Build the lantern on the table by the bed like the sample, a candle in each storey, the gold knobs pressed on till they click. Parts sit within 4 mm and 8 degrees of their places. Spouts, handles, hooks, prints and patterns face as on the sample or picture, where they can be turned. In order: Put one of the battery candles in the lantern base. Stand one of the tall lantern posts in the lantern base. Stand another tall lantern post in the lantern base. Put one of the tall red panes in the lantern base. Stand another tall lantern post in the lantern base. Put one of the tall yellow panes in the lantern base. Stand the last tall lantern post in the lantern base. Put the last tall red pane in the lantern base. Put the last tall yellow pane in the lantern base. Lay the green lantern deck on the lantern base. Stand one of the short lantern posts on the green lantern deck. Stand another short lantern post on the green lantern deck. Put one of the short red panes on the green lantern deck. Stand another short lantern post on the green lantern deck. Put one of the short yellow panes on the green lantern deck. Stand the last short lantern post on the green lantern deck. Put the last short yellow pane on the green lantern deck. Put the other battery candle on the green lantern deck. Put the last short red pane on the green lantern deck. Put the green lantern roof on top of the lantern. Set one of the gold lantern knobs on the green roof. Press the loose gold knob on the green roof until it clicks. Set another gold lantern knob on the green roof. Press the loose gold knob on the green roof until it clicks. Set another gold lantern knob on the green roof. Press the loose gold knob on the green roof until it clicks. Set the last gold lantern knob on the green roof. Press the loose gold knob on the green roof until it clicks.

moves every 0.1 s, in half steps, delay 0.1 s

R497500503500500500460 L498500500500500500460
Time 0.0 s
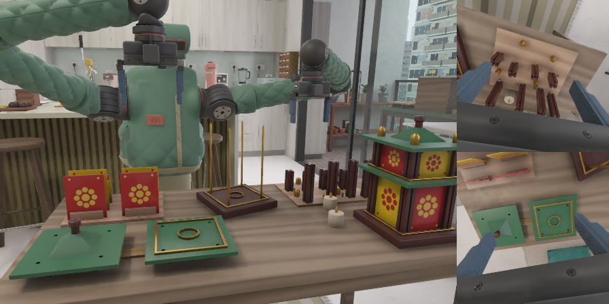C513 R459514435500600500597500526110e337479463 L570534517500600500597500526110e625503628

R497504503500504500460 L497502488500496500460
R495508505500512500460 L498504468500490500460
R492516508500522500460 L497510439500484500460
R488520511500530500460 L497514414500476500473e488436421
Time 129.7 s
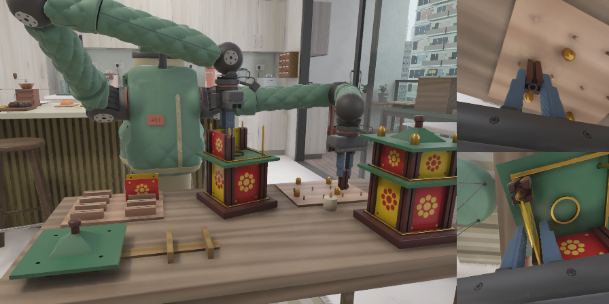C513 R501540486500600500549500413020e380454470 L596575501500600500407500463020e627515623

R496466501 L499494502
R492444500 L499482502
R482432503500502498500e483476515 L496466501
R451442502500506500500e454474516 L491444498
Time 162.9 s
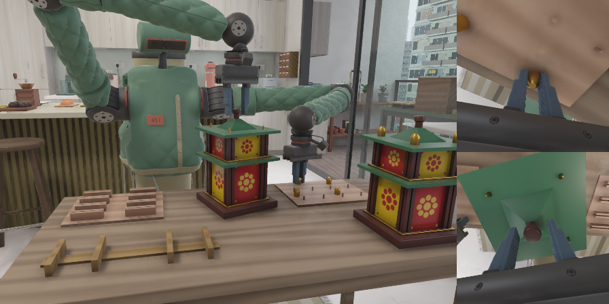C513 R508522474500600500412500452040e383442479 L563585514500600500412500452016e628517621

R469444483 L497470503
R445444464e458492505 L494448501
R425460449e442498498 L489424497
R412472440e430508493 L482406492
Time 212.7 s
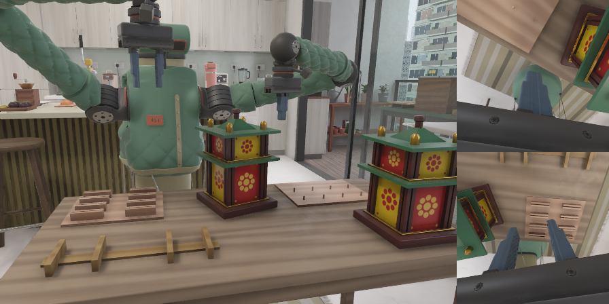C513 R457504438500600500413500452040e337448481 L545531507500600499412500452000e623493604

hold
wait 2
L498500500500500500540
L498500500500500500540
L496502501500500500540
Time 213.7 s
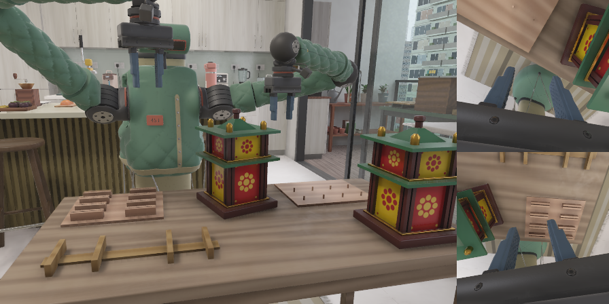C513 R456504438500600500413500452040e337448481 L545530507500600500412500452059e623493604

hold
hold
hold
hold
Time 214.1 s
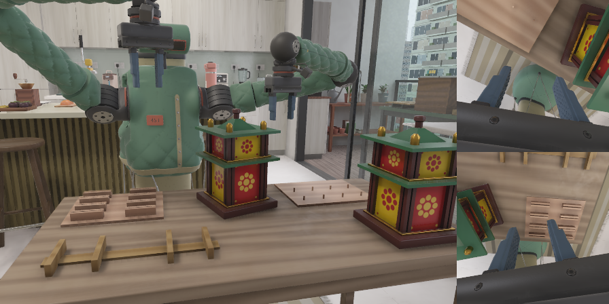C513 R456504438500600500413500452040e337448481 L545530507500600500412500452059e623493604

hold
hold
hold
hold
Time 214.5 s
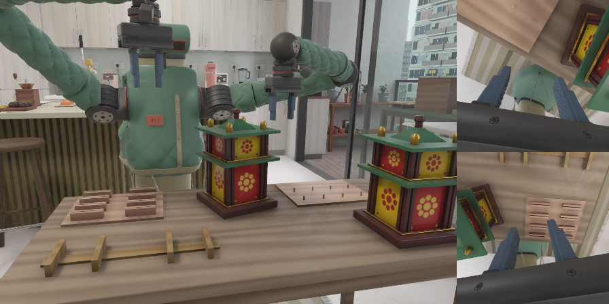C513 R456504438500600500413500452040e337448481 L545530507500600500412500452059e623493604

done
